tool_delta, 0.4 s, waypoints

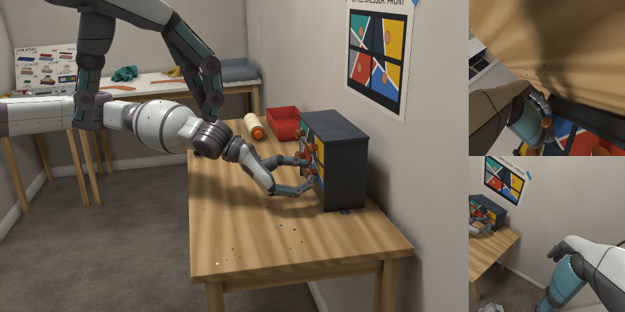R -110 122 458, 0 100 0, 99 0 10, 119, tips 21 -14 152, 30 130 154, 6 130 155. L 148 448 954, 99 1 13, -10 -60 80, 29, tips 22 -33 153, 34 -82 154, 9 -83 154. Base. Camera 536, -3 38 93, 100 7 0

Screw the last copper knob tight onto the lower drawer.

R500500500500500500500t500500500 L502501499500498467499t500500500i500501500m500500500 B500500500
